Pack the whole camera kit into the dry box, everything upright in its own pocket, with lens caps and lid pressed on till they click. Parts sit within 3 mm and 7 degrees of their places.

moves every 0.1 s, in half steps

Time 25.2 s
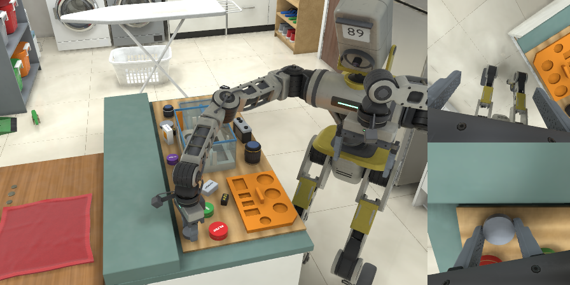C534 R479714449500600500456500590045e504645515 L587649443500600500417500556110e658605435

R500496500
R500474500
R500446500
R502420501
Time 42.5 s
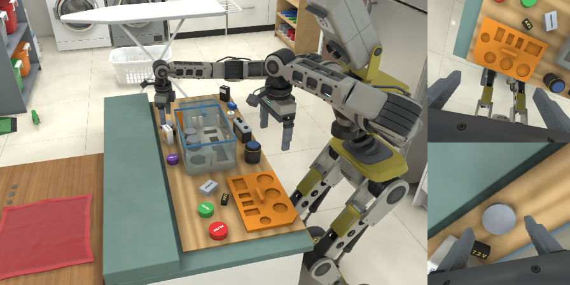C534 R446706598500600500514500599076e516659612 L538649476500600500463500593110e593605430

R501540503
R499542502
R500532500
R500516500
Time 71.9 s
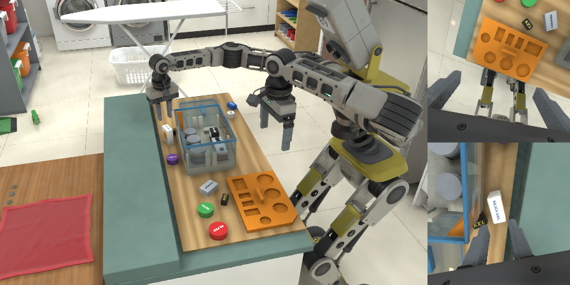C534 R449689572500600500414500449030e513640605 L538649476500600500463500593110e593604430

R500550500
R500552500
R500542500
R500530500500500500480
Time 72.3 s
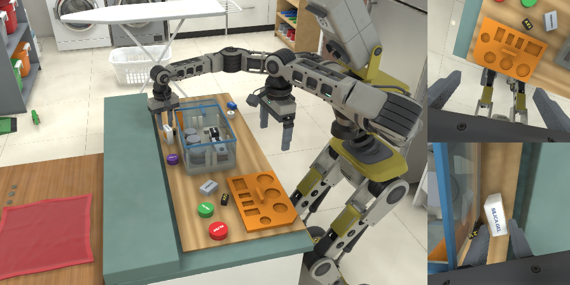C534 R449700573500600500414500449030e513645606 L538649476500600500463500593110e593604430

hold
R501504498
hold
R500500500
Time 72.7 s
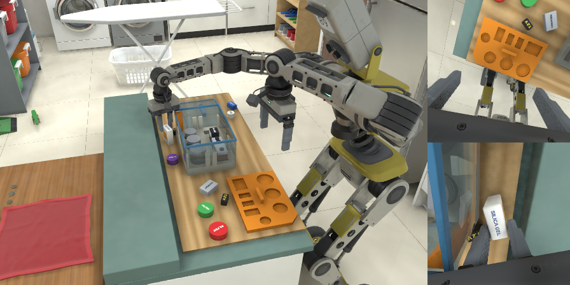C534 R449702572500600500414500448024e513646606 L538649476500600500463500593110e593604430

hold
R500496500
R500476500
R500450500
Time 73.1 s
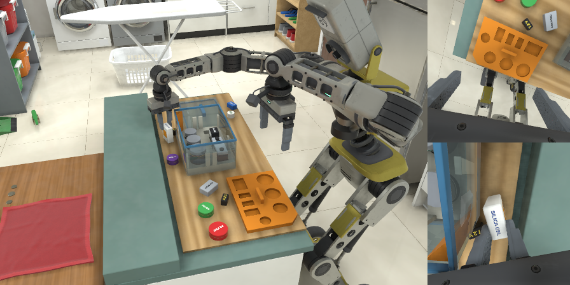C534 R449698573500600500414500448023e513645606 L538649476500600500463500593110e593604430

R500424500
R500408500500502500500
R504402501500508500500
R509404501500520500500
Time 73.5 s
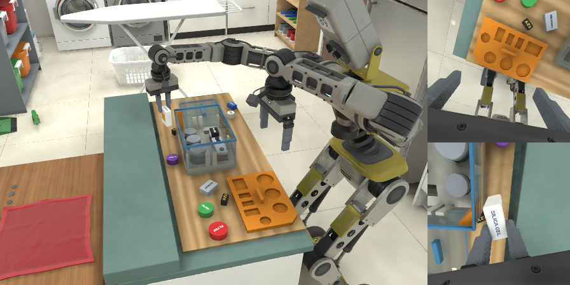C534 R449681573500600500413500451023e513637605 L538649476500600500463500593110e593604430

R514418500500538500500
R522434500500556500500
R532448502500564500500
R541460503500564500500
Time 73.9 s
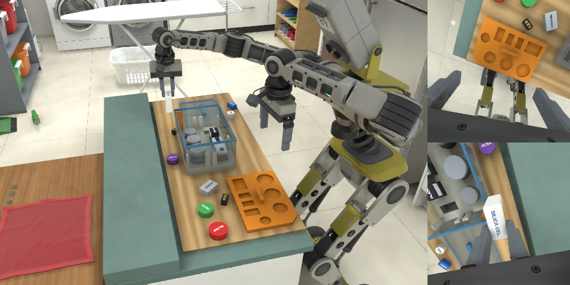C534 R455664573499600500400499493023e515630607 L538649476500600500463500593110e593604430

R550476504500564500500
R555488503498564499500
R560496504498564499500e523500552
R561502502499564497500
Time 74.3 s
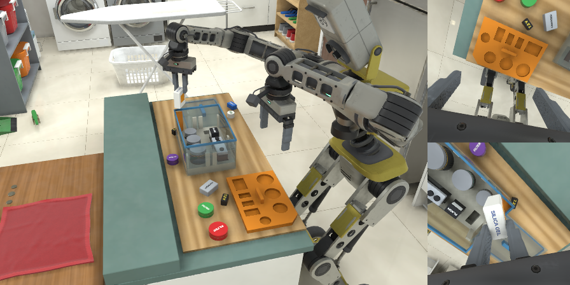C534 R468662574499600500408499540023e519630617 L538649476500600500463500593110e593604430

R560504504499566497500
R560506504500566500500
R560508504500564500500
R560510504498564499500
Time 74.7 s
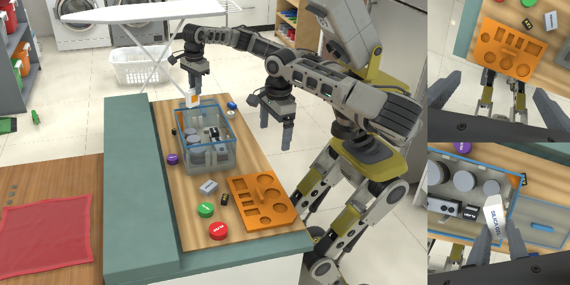C534 R479663575499600500434499575023e524632626 L538649476500600500463500593110e593604430

R561512502498564499500
R561514502501560498500
R555512503501542498500
R545510504498522499500
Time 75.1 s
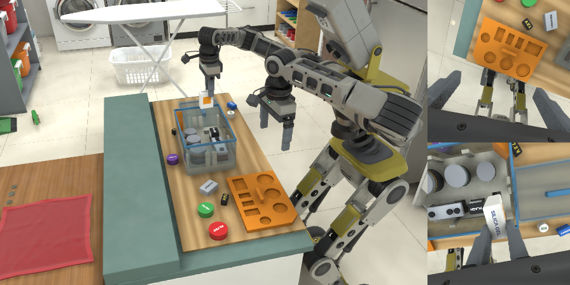C534 R494666576500600500471499596023e528634633 L538649476500600500463500593110e593604430

R527506503498508499500
R509502501
hold
hold
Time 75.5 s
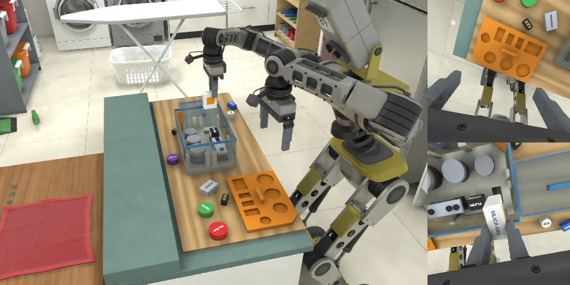C534 R496667576500600500473500596023e530635635 L538649476500600500463500593110e593604430

R500524500500506500500
R498552499500510500500
R498576499
R500588500e510520514
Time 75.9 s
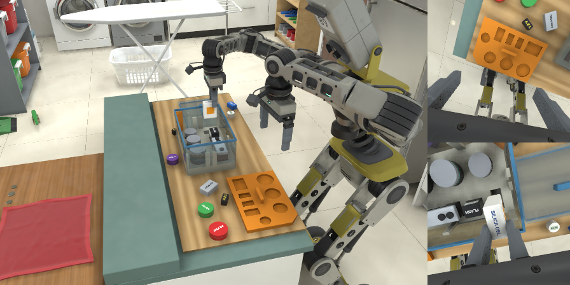C534 R496677576500600500477500597023e531638637 L538649476500600500463500593110e593604430

R500584500
R500570500
R502548501
R500530500
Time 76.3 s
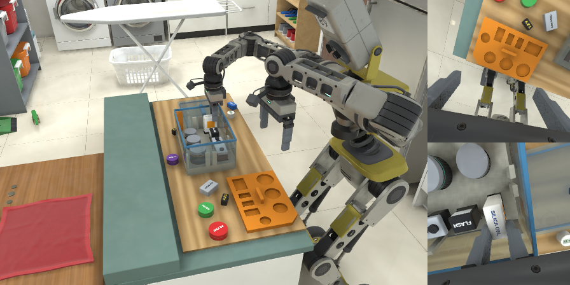C534 R496693576500600500477500597023e532642638 L538649476500600500463500593110e593604430

R500520500
R500516500
R500510500
hold
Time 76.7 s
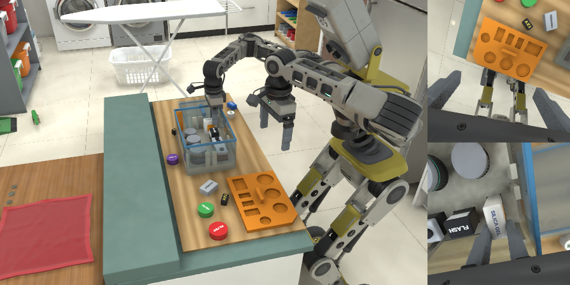C534 R496696576500600500477500597023e532643638 L538649476500600500463500593110e593604430

hold
hold
R501510498
R501520498
R500520500
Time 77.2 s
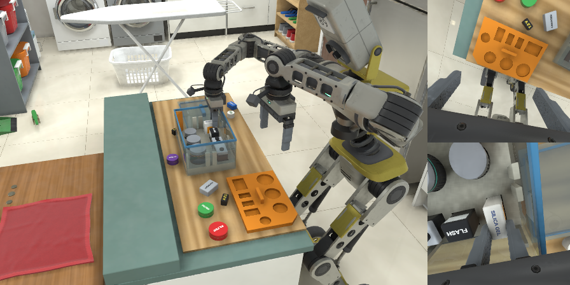C534 R496699575500600500477500597023e532643638 L538649476500600500463500593110e593604430

R500514500500500500510
R500508500500500500508
hold
hold
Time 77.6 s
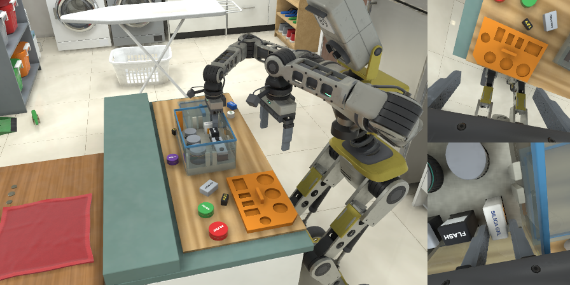C534 R496701575500600500477500597031e532644638 L538649476500600500463500593110e593604430

R500496500 L502500497
R500474500 L515504481
R501448498 L527508463500498500500
R505424489500498500500 L542510444500494500500
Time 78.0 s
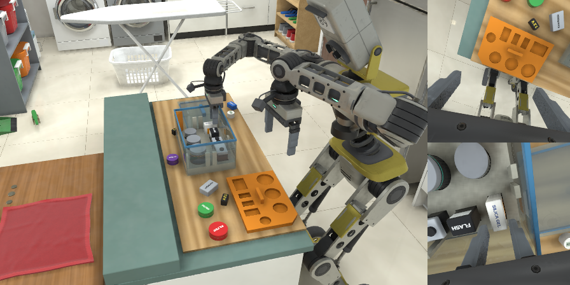C534 R496695575500600500477500597031e532642638 L541650472500600500462500593110e597606427

R509412479500492500500 L553512432500492500500
R515418459500480500500e478466471 L557514425500490500500e575530456
R524432439500468500500 L558514423500490500500e576532462
R530454422503460499500 L557514422498490499500e574540465
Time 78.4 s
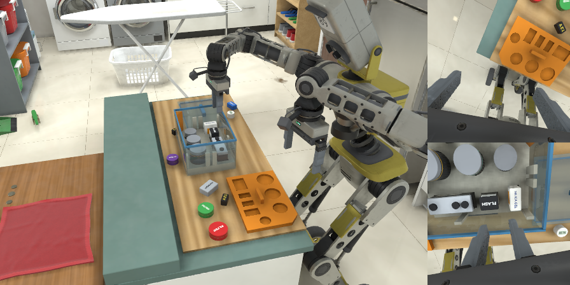C534 R499677567500600500463500593031e527636632 L554653456499600500456499590110e613613417

R534474412501454498500 L555514424498490499500e572544471
R536488406500452500500 L556514427501490498500e570546477
R536496406500452500500 L554514430501492498500e565548481
R536504406500452500500 L542510444498494499500e551536488
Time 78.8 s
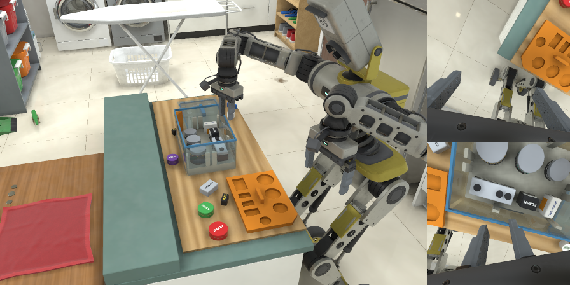C534 R507673547500600501433499574031e518631616 L566656440500600501449499586110e629624412

R534510405498454499500 L528508461
R535514408498454499500 L515504481
R535520408498452499500
R535526408498452499500
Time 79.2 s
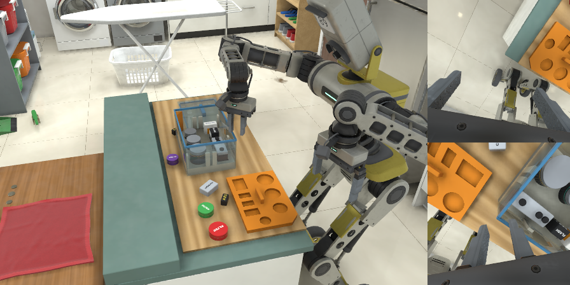C534 R516677523500600500409500541031e513631597 L570657435500600500448500586110e634627411

R533532411499452502500
R533540414499452502500
R532546416500454500500
R531550417498454499500
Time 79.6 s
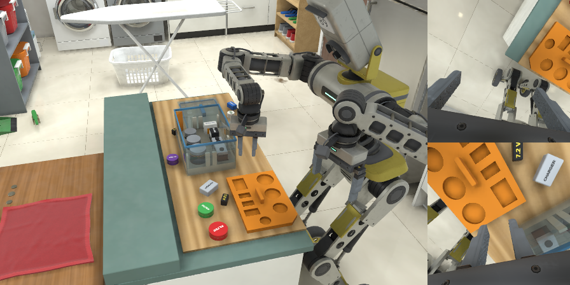C534 R524686504500600501400500506031e512635577 L570657435500600500448500586110e633627411

R532550420498454499500
R530550422499462502500
R529548423499470502500
R524538439498482499500
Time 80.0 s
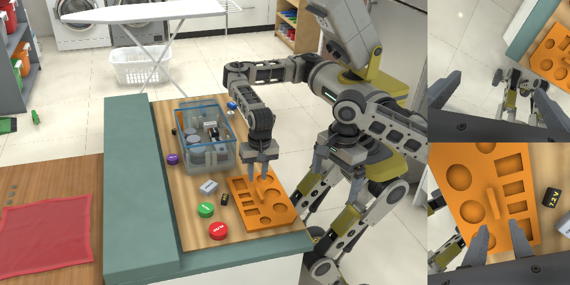C534 R530696489500600501402500480031e515641559 L570657435500600500448500586110e633627411

R514526457
R507514478499498502500 L500500500
R503504492
hold
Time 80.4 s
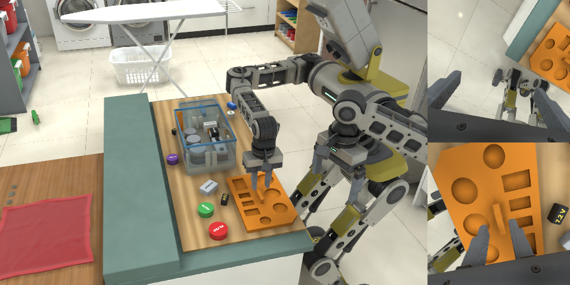C534 R532700483500600500403500477031e518643554 L570657435500600500448500586110e633627411

hold
R499526502
R497548501
R500552500
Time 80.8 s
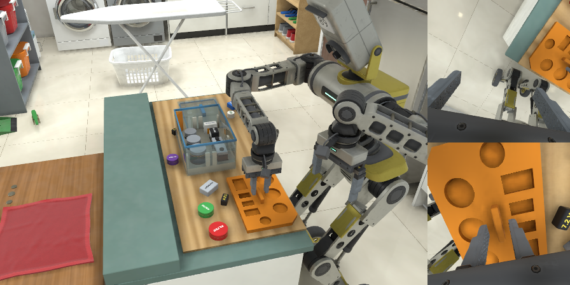C534 R532706483500600500403500477031e518645554 L570657434500600500448500586110e633627411

R500540500500502500469
R500522500
R500506500
hold
R500498500
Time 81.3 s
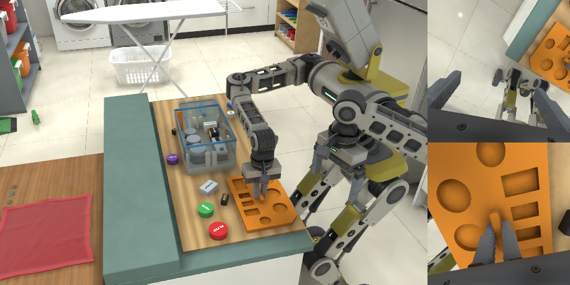C534 R532710483500600500403500478012e518648553 L570657435500600500448500586110e633627411

R500476500
R500446500
R500420500
R499404502
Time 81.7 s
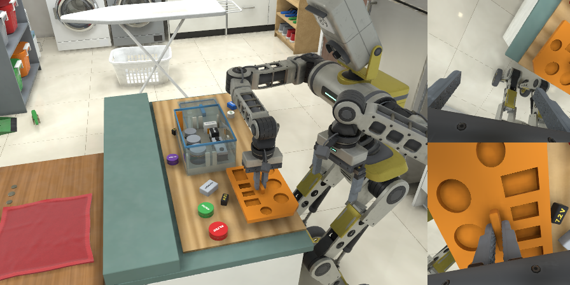C534 R532697483500600500403500478012e518643554 L570657434500600500448500586110e633627411

R497396505500504500500
R493400514500512500500
R486414529500532500500
R478428541500552500500e493456539
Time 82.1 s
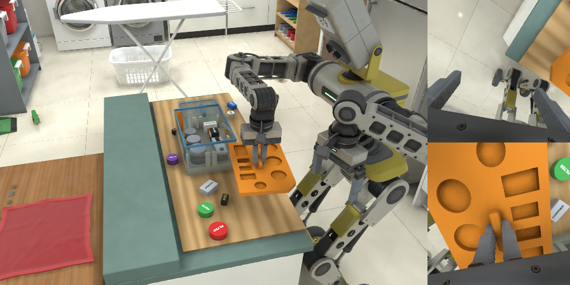C534 R530677488500600500400500495012e517632557 L570657434500600500448500586110e633627411

R476448547501562498500e491464549
R475466548501566498500
R473478552500566500500
R472486553500566500500
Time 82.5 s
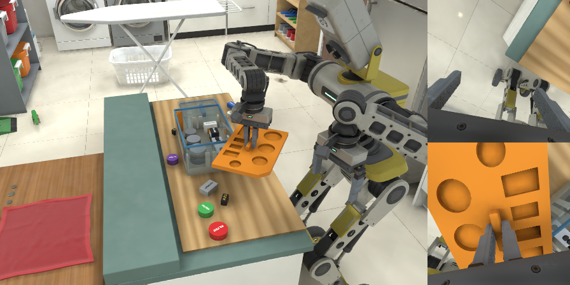C534 R524670499500600500410500544011e515626568 L570657434500600500448500586110e633627411

R471492555500566500500
R471496555500566500500
R472498556500566500500
R472498556500566500500
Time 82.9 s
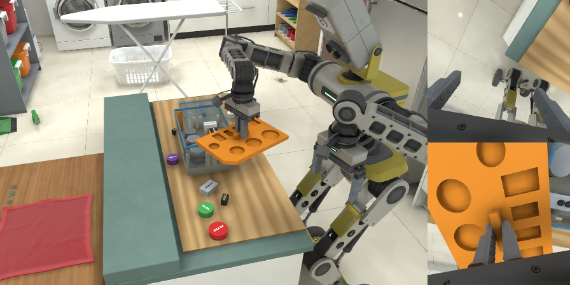C534 R517669511500600499443500583011e513625581 L570657434500600500448500586110e633627411

R471500555501566498500
R471500555501566498500
R471500555502566501500
R471502555502566501500
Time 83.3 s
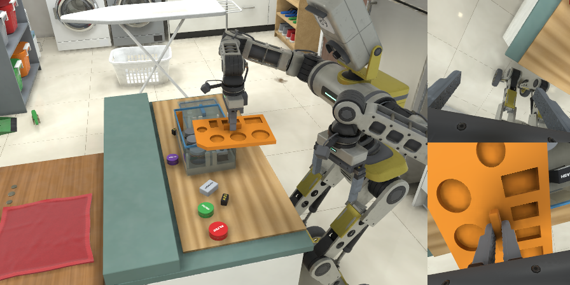C534 R511669522500600500485500599011e514625593 L570657434500600500448500586110e633627411

R471504555500566500500
R471504555500566500500
R473504554500566500500e513496549
R473504554500566500500
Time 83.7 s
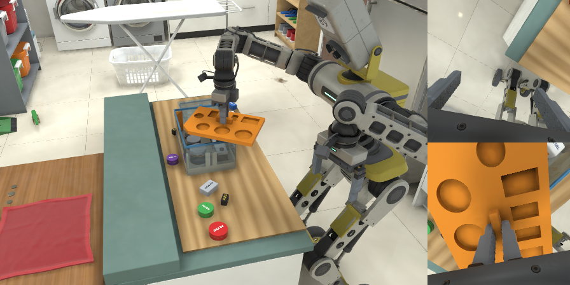C534 R504671535500600500541500591011e516625605 L570657434500600500448500586110e633627411

R471506555500566500500
R471508555500566500500
R472508553500566500500
R471508555500566500500
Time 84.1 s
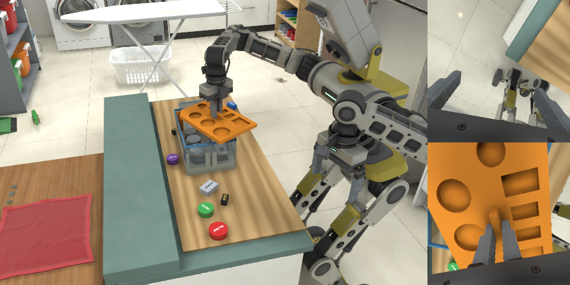C534 R498672546500600500577500564011e519626615 L570657435500600500448500586110e633627411

R467510564500562500500
R463512569502556501500
R469510561503536499500
R476508547501516498500
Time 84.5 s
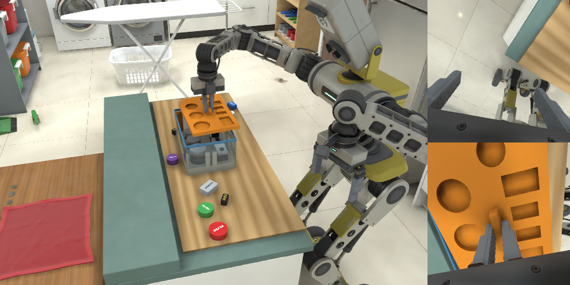C534 R490675561500600500596500528011e523629624 L570657435500600500448500586110e633627411

R486504524500506500500
hold
R500498500
hold
R499498497
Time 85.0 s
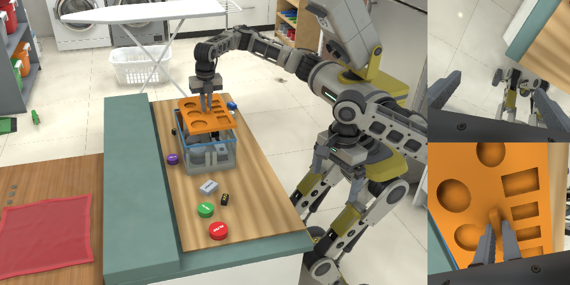C534 R489676563500600500596500527011e524630626 L570657435500600500448500586110e633627411

R499498480500504500500
R497500462500508500500
R494502451500506500500e482486462
R494504451
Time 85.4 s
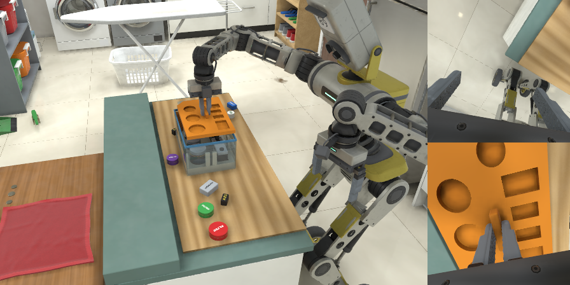C534 R489676556501600500597499523011e521629620 L570657434500600500448500586110e633627411

R496506466
R499512483
R499516494
R498516499
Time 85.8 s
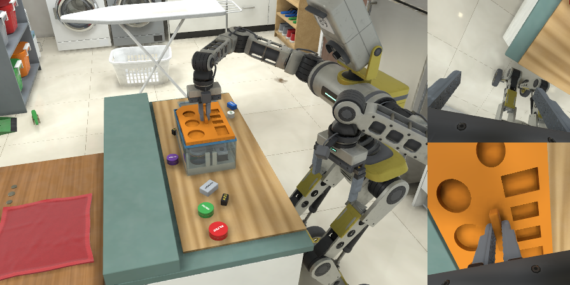C534 R488678551500600500597500523011e519629616 L570657435500600500448500586110e633627411

R500516500
R500514500
R500508500
hold
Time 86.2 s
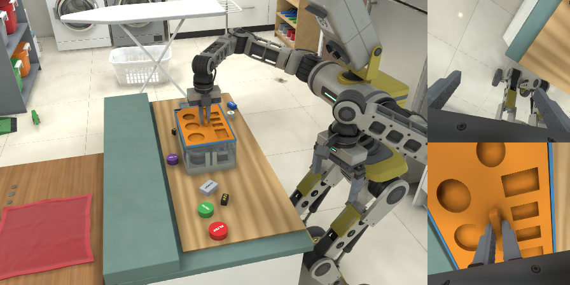C534 R488681551500600500597500523011e519630616 L570657435500600500448500586110e633627411

hold
R502518501
R502536501
R501536503
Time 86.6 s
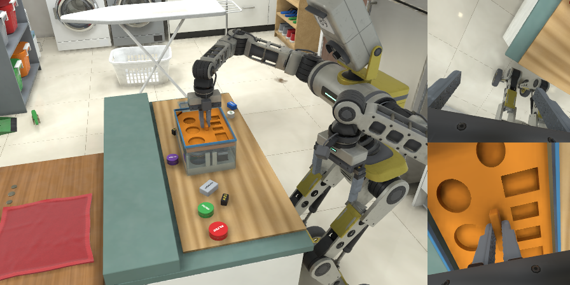C534 R488687551500600500597500523011e518632617 L570657435500600500448500586110e633627411

R500526500
R500514500
R500504500
hold
hold
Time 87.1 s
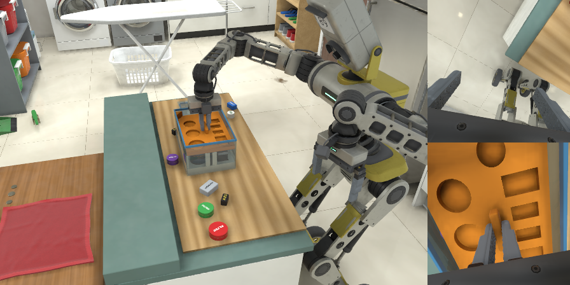C534 R488689551500600500597500523012e518633617 L570657434500600500448500586110e633627411

R500502500500502500510
R500502500500502500508
hold
hold
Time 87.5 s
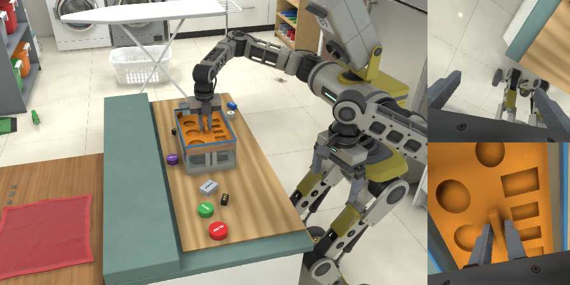C534 R488689551500600500598500522019e518633617 L570657434500600500448500586110e633627411

R499488497
R499464490500498500500
R501450467500492500500
R505450438500482500500
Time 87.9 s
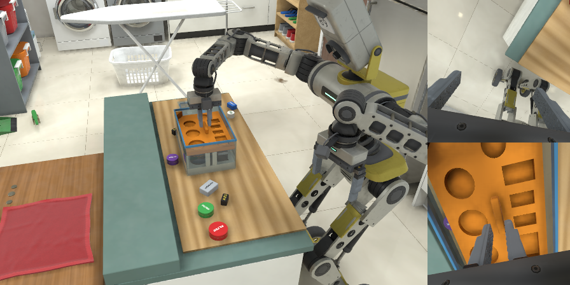C534 R488682546500600500597500526019e517631614 L570657435500600500448500586110e633627411

R506460415500474500540
R505476405500468500540
R506492401500466500540e484486408
R505498398500466500524
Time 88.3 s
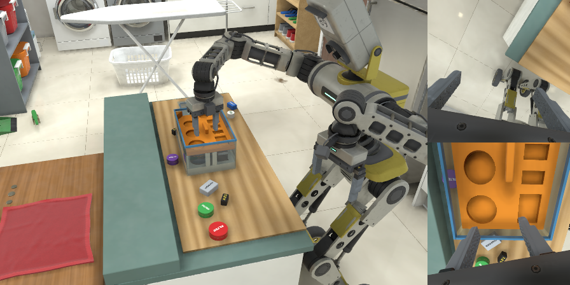C534 R490677528501600500589499546059e513627596 L570657435500600500448500586110e633627411

R504504400499464502500
R506514401499464502500
R506532408499466502500
R504554418500468500500
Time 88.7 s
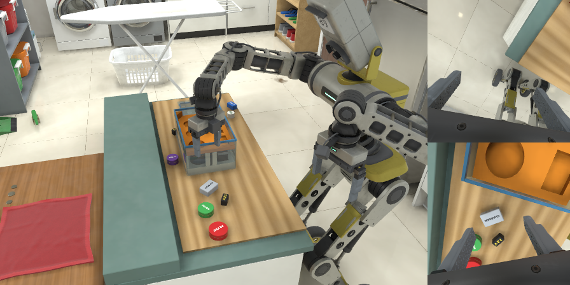C534 R491682504500600500571500570074e513629575 L570657434500600500448500586110e633627411

R502572439500474500500
R501586462499482502500
R501582481
R500566493499498502500
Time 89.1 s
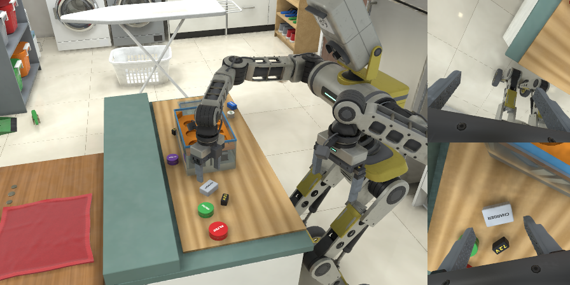C534 R492699496500600500563500578074e514638565 L570657435500600500448500586110e633627411

R498542499
hold
hold
R500500500
hold
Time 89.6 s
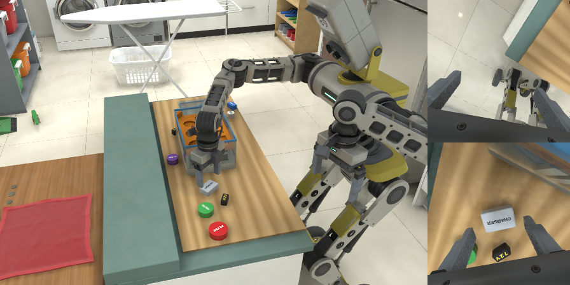C534 R492703496500600500563500578074e514640565 L570657434500600500448500586110e633627411

R500510500
R500528500
R500536500
R500534500500498500500
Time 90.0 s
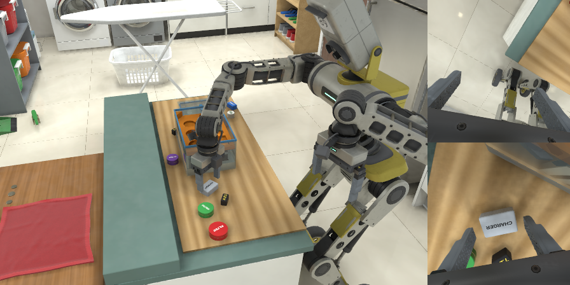C534 R492707496500600500563500578074e514643564 L570657434500600500448500586110e633627411

R500522500500498500468
R500510500
hold
hold
